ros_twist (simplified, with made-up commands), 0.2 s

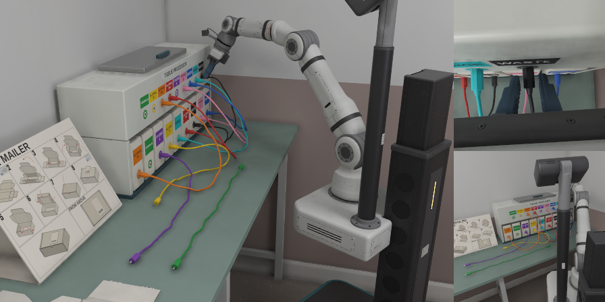R 785 -19 245, 41 25 -88, 52 -86 0, 24. Base. Camera -762 1444 713, 65 -67 -35, -71 -70 0

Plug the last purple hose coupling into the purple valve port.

twist: {linear: {x: -0.012, y: -0.007, z: 0.015}, angular: {x: 0.01, y: -0.01, z: -0.01}}
gripper: {position: 0.024}
cmd_vel: {linear: {x: 0.000, y: 0.000}, angular: {z: 0.00}}
